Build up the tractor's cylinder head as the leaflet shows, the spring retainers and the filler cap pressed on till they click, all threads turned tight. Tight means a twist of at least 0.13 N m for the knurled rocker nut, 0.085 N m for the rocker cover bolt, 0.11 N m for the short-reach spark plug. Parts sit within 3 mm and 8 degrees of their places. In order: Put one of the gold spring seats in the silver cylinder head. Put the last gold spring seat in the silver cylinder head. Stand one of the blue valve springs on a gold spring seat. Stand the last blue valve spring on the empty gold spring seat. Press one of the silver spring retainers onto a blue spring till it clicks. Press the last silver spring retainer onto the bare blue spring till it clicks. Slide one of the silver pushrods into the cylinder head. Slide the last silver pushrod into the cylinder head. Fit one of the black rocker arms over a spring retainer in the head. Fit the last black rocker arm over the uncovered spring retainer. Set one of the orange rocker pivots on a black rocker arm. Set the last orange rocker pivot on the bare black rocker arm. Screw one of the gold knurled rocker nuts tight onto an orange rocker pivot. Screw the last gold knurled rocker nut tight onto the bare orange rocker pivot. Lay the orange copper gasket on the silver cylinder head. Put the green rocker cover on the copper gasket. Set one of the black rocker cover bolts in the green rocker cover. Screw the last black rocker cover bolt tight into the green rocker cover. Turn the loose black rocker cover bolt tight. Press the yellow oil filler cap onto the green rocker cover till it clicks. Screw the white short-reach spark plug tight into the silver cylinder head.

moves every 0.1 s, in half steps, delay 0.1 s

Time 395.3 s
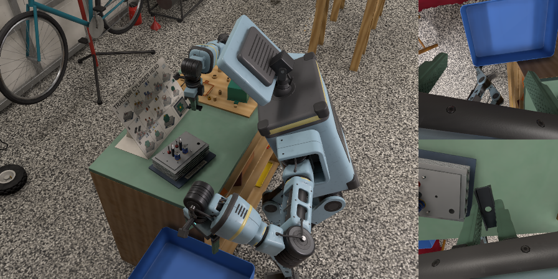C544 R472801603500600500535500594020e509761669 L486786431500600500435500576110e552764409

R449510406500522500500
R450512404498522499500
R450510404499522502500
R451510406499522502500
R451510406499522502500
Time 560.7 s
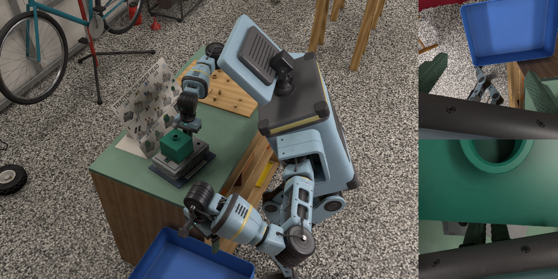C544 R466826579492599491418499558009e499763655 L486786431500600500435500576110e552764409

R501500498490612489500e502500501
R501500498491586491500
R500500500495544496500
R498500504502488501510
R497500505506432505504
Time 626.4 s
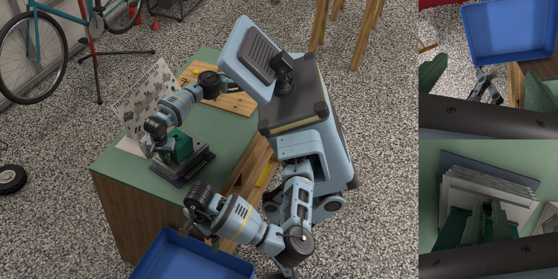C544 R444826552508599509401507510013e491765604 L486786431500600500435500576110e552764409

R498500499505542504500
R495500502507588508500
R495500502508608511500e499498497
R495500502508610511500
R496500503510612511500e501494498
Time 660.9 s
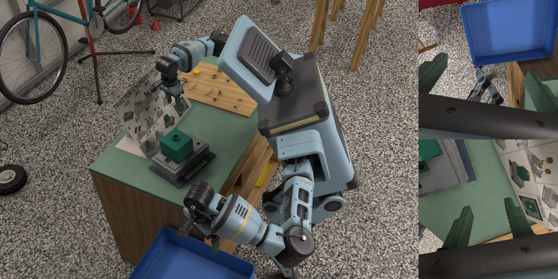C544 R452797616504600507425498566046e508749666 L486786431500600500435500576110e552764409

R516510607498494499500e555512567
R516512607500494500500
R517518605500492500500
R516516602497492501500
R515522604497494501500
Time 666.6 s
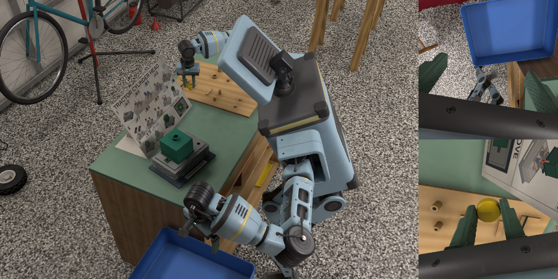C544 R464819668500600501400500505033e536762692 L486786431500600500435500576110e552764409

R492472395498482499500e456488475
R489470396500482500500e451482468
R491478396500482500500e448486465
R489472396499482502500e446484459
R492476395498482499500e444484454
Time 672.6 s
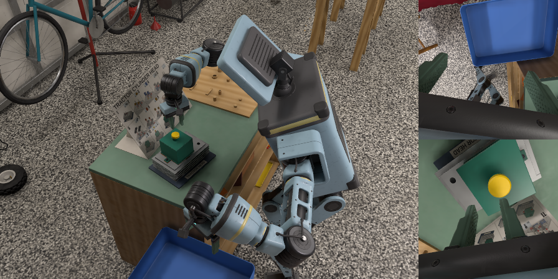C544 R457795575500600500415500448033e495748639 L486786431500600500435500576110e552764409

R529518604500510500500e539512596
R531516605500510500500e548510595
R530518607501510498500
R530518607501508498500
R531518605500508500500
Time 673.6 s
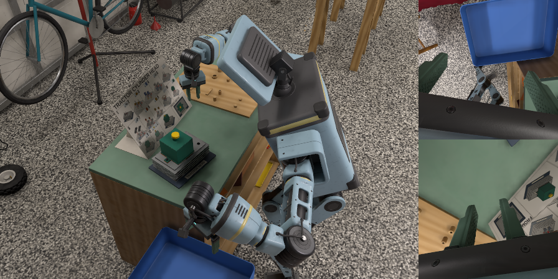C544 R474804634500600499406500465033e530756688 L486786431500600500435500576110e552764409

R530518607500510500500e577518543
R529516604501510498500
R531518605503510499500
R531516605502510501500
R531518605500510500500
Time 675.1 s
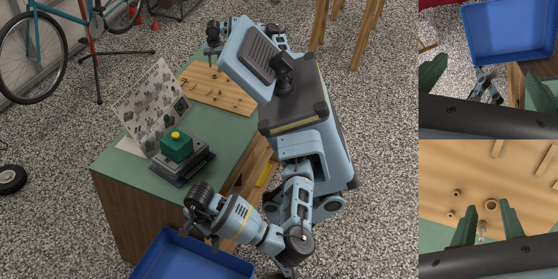C544 R498818716500600500401500490033e573765701 L486786431500600500435500576110e552764409

R527516599500508500500
R526516587502506501500
R519518564502506501500
R509522537
R502520514
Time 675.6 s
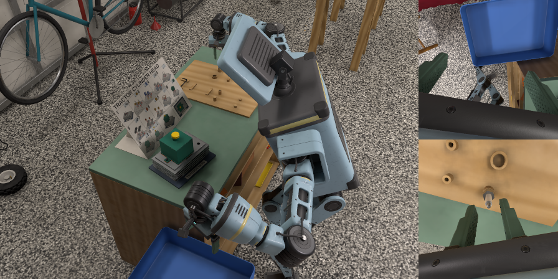C544 R504823739500600499400500497033e571766701 L486786431500600500435500576110e552764409

R500512504
hold
hold
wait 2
R498514499
R498528499
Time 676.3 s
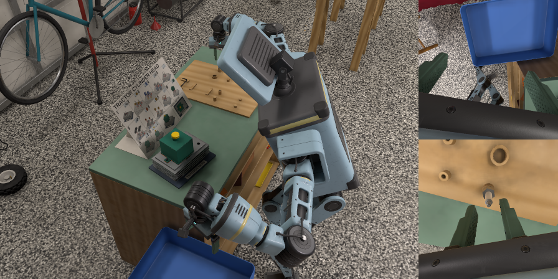C544 R504825740500600500400500497033e571766701 L486786431500600500435500576110e552764409

R498536499
R498538499
R500538500
R500538500
R500534500
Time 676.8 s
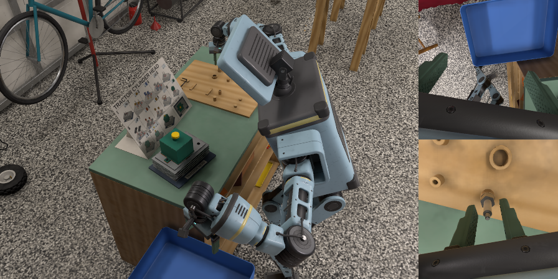C544 R504834740500600500400500497033e569767700 L486786431500600500435500576110e552764409

R500530500
R500516500
hold
R500500500
R500500500500500500477
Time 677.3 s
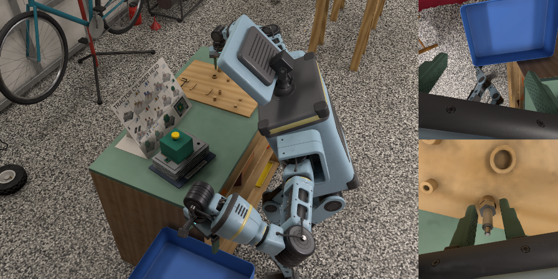C544 R504840740500600500400500497033e568768700 L486786431500600500435500576110e552764409

hold
hold
hold
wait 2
R500478500
R499456497
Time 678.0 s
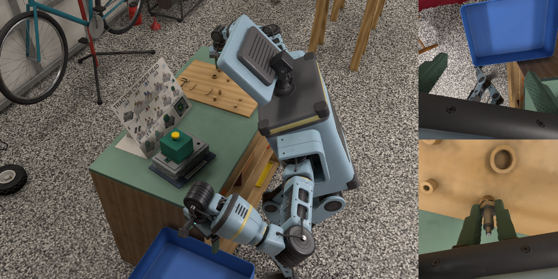C544 R504839740500600500400500497020e569768700 L486786431500600500435500576110e552764409

R498452486500496500500
R496462467500490500500
R491476438500482500500
R487486414500476500500
R485492400500472500500
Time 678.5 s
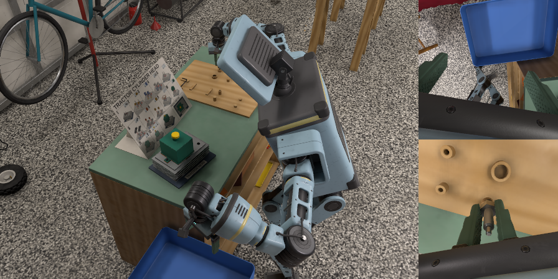C544 R503830732500600500401500489020e573766701 L486786431500600500435500576110e552764409

R483492395498470499500
R484492393498470499500
R484492393498470499500
R482490392500468500500
R482490392500468500500
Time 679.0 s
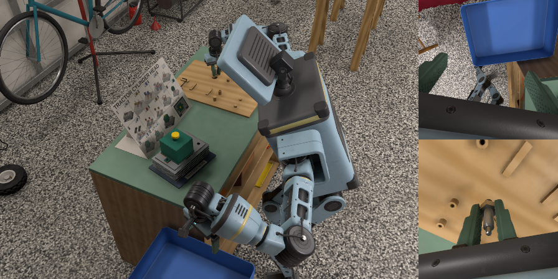C544 R499827705500600500407500463020e575765701 L486786431500600500435500576110e552764409

R481492394498470499500
R481492394498470499500
R484492393498470499500
R484492393500470500500e449502496
R484492393500470500500e442500493
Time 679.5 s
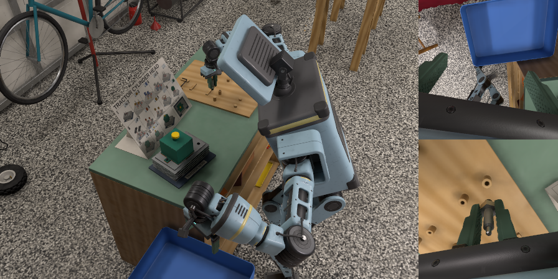C544 R494825676500600500421500438020e567767700 L486786431500600500435500576110e552764409

R481490394499468502500e436496490
R483492395498468499500e428500484
R481490394498470499500
R482492392500470500500
R484492393500470500500
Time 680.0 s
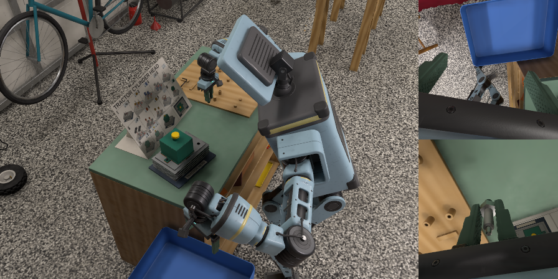C544 R489823644500600500445500417020e544767695 L486786431500600500435500576110e552764409

R484490393500470500500
R482490392498470499500e409496449
R484492393500470500500e414494444
R483492395500470500500e415496436
R483490395500468500500e418496429
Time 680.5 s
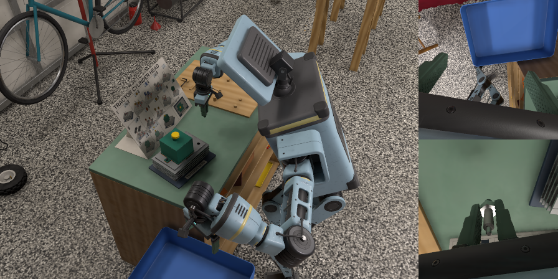C544 R485821618500600500468500405020e524767684 L486786431500600500435500576110e552764409

R484492393498468499500e425498425
R482490392497470501500e430496419
R483492395499470502500e436496415
R485492409499474502500e450496423
R488494426499480502500e463496437
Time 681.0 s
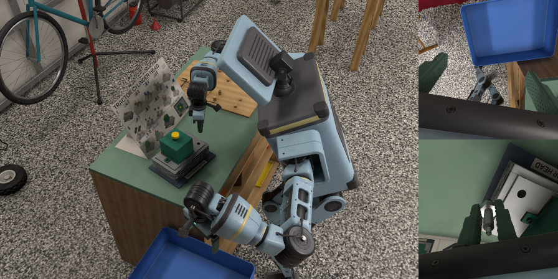C544 R480818590500600500496500400020e504766663 L486786431500600500435500576110e552764409

R493508455500488500500
R496518480500494500500
R499516493
hold
hold
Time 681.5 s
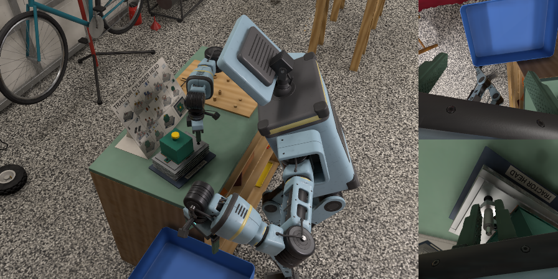C544 R478820579500600500507500400020e498767653 L486786431500600500435500576110e552764409

hold
R501508503
R500518504
R499520502
R500516500
R500512500
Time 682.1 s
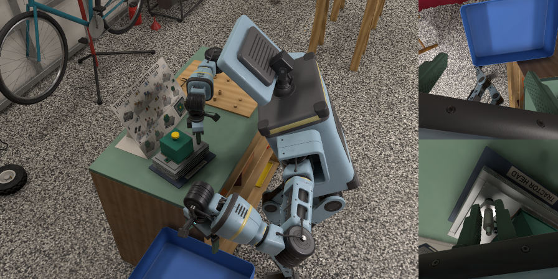C544 R478823579500600500507500400020e499769653 L486786431500600500435500576110e552764409

R500512500500502500500
R500508500500522500500
R500502500500546500500
R500502500500574500500
R500502500500594500500e500500500
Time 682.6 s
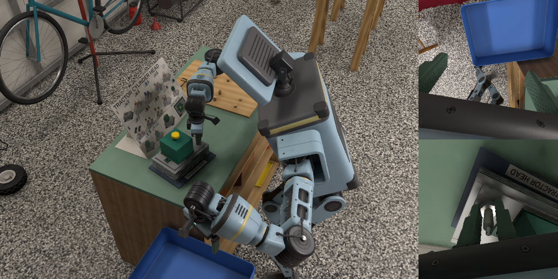C544 R478825579500600500483500401020e499770653 L486786431500600500435500576110e552764409

R498502499500602500500
R498502499500606500500
R498502499500608500500
R497502501500608500500e500502500
R497502501500606500500
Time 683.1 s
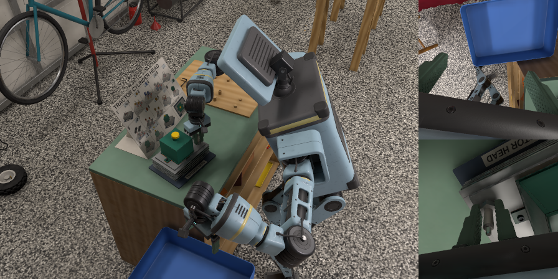C544 R478825578500600500410500457020e499771653 L486786431500600500435500576110e552764409

R499502502500606500500
R499502502500606500500
R499502502500606500500e501504498
R499502502500606500500
R498502504500606500500
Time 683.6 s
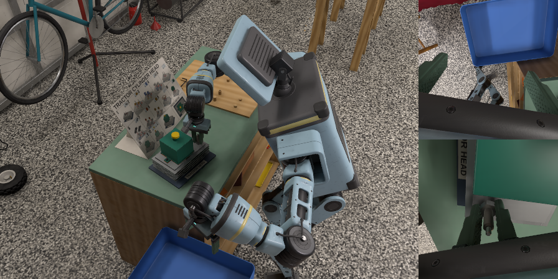C544 R477825578500600500414500551020e499772653 L486786431500600500435500576110e552764409

R498502504500606500500e500502500
R498502504500606500500
R501502503500606500500
R501502503500606500500
R501502503500606500500e502504501
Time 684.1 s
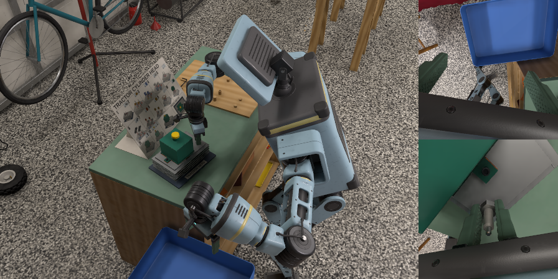C544 R477825579500600500485500599020e499773653 L486786431500600500435500576110e552764409

R501502503500608500500
R501502503500606500500
R501502503500606500500e501506503
R501502503500606500500
R501502503500602500500
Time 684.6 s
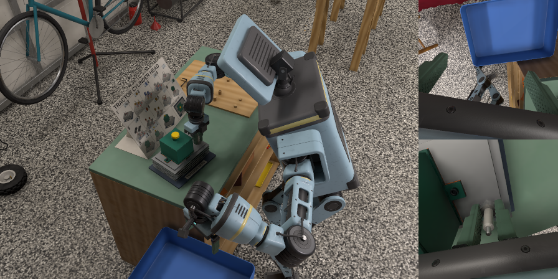C544 R477825579500600500574500567020e499775653 L486786431500600500435500576110e552764409

R502502501500586500500
R502502501500562500500e500500500
R502502501500532500500
hold
R499502502500502500500
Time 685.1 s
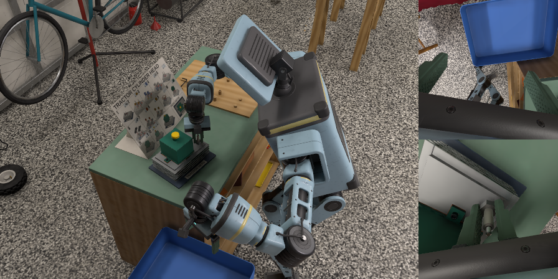C544 R478825579500600500600500507020e499776653 L486786431500600500435500576110e552764409

hold
R500502500500500500510
R500500500500498500500
R500498500500492500500
R500496500500472500500
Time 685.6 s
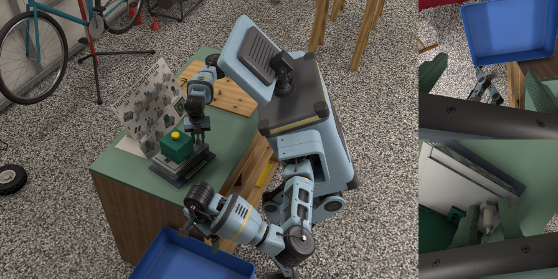C544 R478826579500600500600500506030e499776653 L486786431500600500435500576110e552764409

R500498500500450500500
R500500500500424500500
R500500500500404500500
R498500499500394500500e499488502
R498500499500392500500
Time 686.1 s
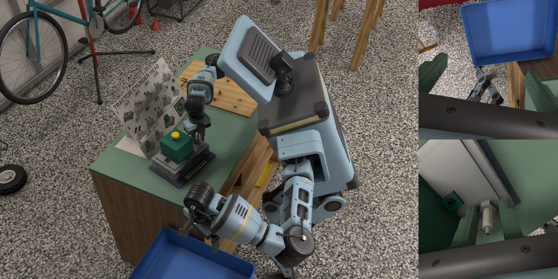C544 R478825579500600500576500565030e499775653 L486786431500600500435500576110e552764409

R498500499500392500500
R501500498500392500500
R501500498500392500500e498492499
R501500498500390500500
R498500499500390500500
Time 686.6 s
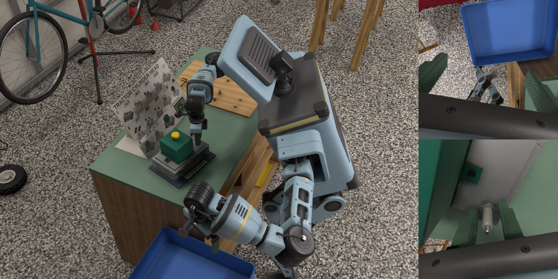C544 R477825579500600500497500600030e499774653 L486786431500600500435500576110e552764409

R498500499500392500500
R500500500500392500500e499490497
R501500498500390500500
R501498498500390500500
R503500499502392501500
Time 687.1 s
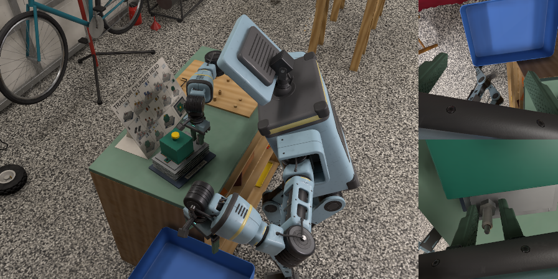C544 R477825579500600499414500550030e499772653 L486786431500600500435500576110e552764409

R500500500500392500500e498492499
R500500500500392500500
R502500501500392500500
R502500501500392500500e500494500
R502500501500392500500
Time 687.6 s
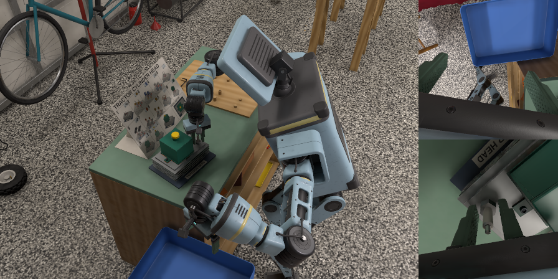C544 R478825579500600500411500455030e499771653 L486786431500600500435500576110e552764409

R500500500500392500500
R500500500500390500500e500494500
R500500500500392500500
R502500501499392502500
R502502501500394500500
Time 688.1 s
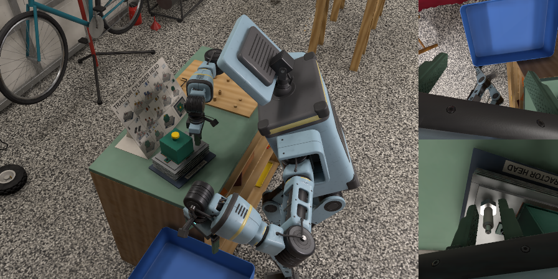C544 R478825579500600500490500401030e499769653 L486786431500600500435500576110e552764409

R499500502500414500500e501494503
R499500502500438500486
R500498500500468500500
R500500500500494500500
R500500500500524500500
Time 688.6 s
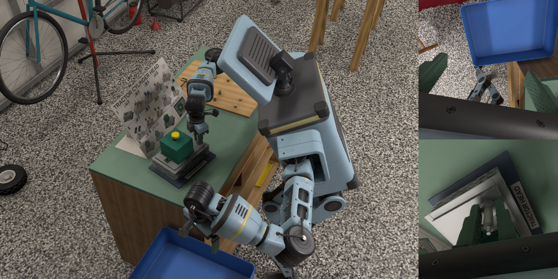C544 R478825579500600500554500416020e499769654 L486786431500600500435500576110e552764409

R500500500500550500500
R500500500500578500495
R500500500500598500500e500500500
R498500499500606500500
R498500499500608500500
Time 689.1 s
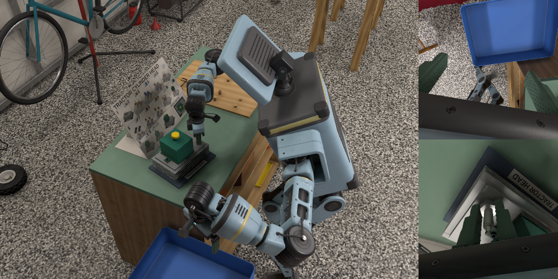C544 R478825579500600500494500400020e499770653 L486786431500600500435500576110e552764409

R498500499500610500500e500502500
R498500499500610500500
R497500501500608500500
R497500501500608500500
R497500501500610500500e500500500
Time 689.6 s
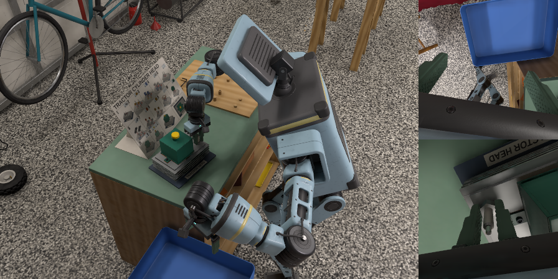C544 R478825579500600500413500451020e499771653 L486786431500600500435500576110e552764409

R497500501500608500500
R499500502500608500500
R498500504500610500500
R498500504500610500500e501502503
R498500504500608500500
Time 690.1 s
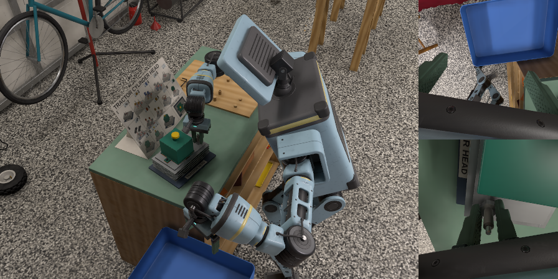C544 R478825578500600500408500539020e499772653 L486786431500600500435500576110e552764409

R498500504500608500500
R500500504500610500500e501500503
R500500504500610500500
R501500503500608500500
R501500503500610500500
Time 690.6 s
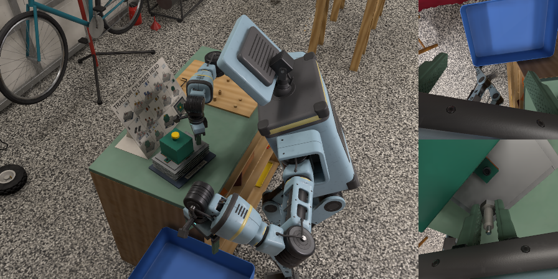C544 R477825579500600500493500600020e499774653 L486786431500600500435500576110e552764409

R501500503500610500500
R503500504500608500500e502502501
R503500504500608500500
R504500502500608500500
R502500501500604500500
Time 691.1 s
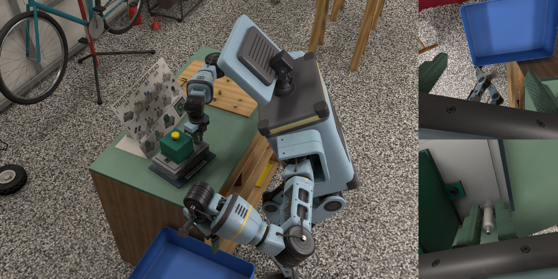C544 R477825579500600500574500567020e499775653 L486786431500600500435500576110e552764409

R502500501500586500500e500502500
R502500501500564500500
R502500501500534500500
R502500501500512500500
hold
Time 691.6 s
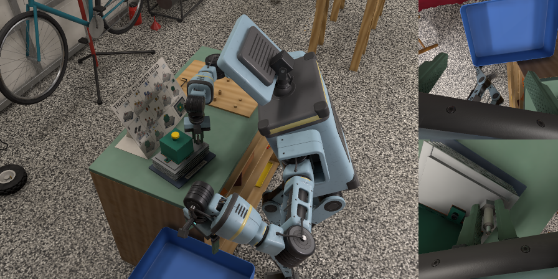C544 R478825579500600500600500505020e500776653 L486786431500600500435500576110e552764409

hold
R502500501500498500510
R502500501500492500500
R502500501500474500500
R500500500500450500500
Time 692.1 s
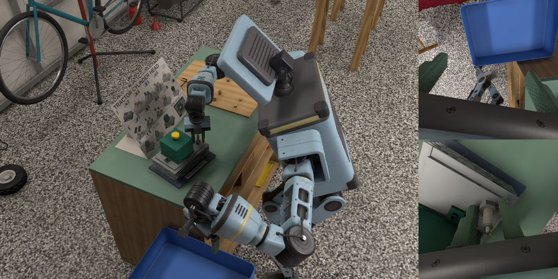C544 R478825579500600500600500509030e500776653 L486786431500600500435500576110e552764409

R498500499500424500500
R498500499500404500500e498490499
R498500499500394500500
R497500501500390500500
R498500499500392500500
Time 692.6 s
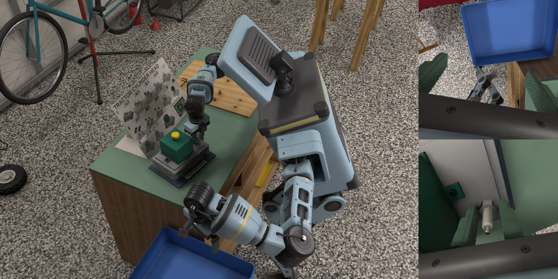C544 R478826579500600500563500578030e499775654 L486786431500600500435500576110e552764409

R498500499500392500500e498488499
R501500498500392500500
R501500498500392500500
R501500498500392500500
R500500500500392500500e499492497
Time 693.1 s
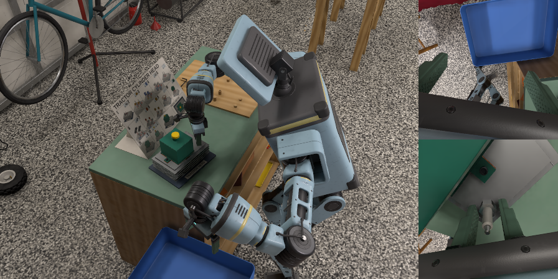C544 R477826579500600499459500591030e499773653 L486786431500600500435500576110e552764409

R500500500500392500500
R500500500500392500500
R501500498500392500500
R501500498502390501500e497490496
R501500498502392501500
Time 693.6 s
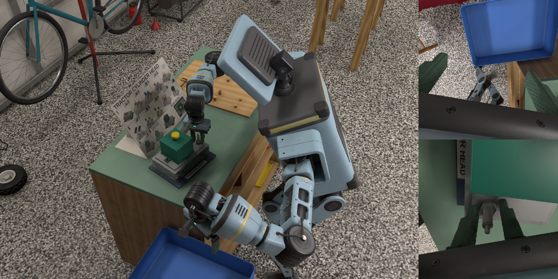C544 R478826579500600500401500515030e499772653 L486786431500600500435500576110e552764409

R501498498500392500500
R502500501500390500500
R501500503500392500500e501492503
R502500501500392500500
R500500500500392500500
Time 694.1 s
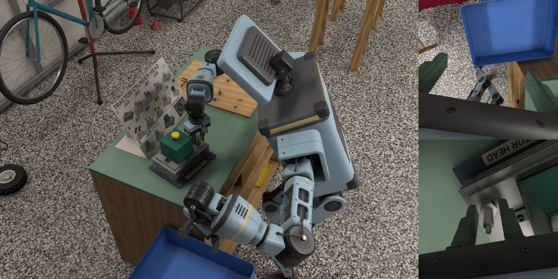C544 R478825579500600500427500432030e499771653 L486786431500600500435500576110e552764409

R502502501500392500500
R500500500500392500500e499492502
R500500500500392500500
R499498502500396500500
R501498503500414500500
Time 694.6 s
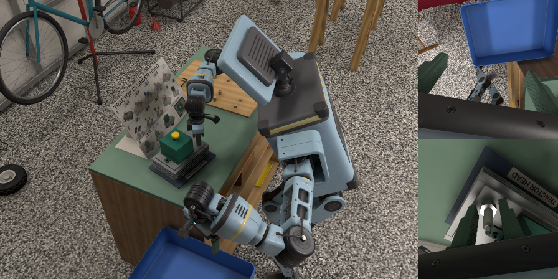C544 R478826579500600500518500402030e499770653 L486786431500600500435500576110e552764409

R502500501500438500485
R500500500500468500500
R498500499500496500500
R498500499500524500500e500494500
R498500499500550500500
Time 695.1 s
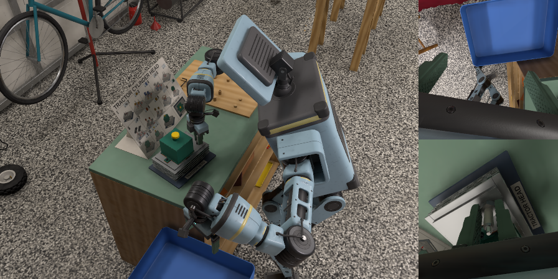C544 R478825579500600500550500414020e499770654 L486786431500600500435500576110e552764409

R498500499500578500500
R498500499500598500500
R498500499500608500500e500502500
R498500499500610500500
R497500501500610500500
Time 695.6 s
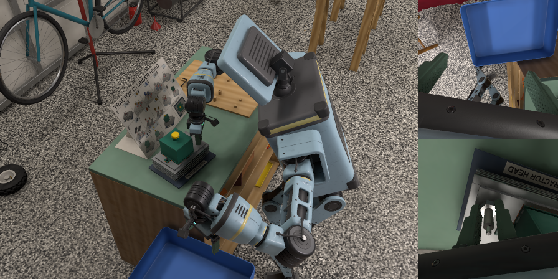C544 R478825579500600500473500404020e499770653 L486786431500600500435500576110e552764409

R497500501500610500500e500502500
R497500501500608500500
R497500501500608500500
R496500503500608500500
R496500503500608500500e500500500
